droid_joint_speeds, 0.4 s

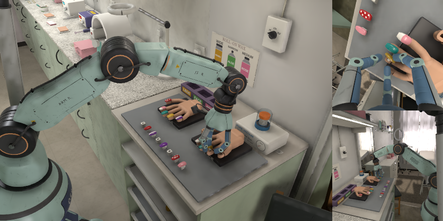R joints 0 43 61 -6 79 -20, 567 -23 952, -21 -10 -97, 90 36 -23, 28, tips 0 -22 147, 19 11 147, -20 10 147. Torso joints 255. Base. Camera 287 -707 1619, 15 80 -58, 98 -18 -1

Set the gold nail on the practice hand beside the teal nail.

[0.02, -0.12, 0.16, 0.06, -0.16, -0.04, 0.80, 0.000, 0.000, 0.000, 0.000, 0.000, 0.000, 0.000, 0.000, 0.000, 0.000, 0.000, 0.000, 0.000]
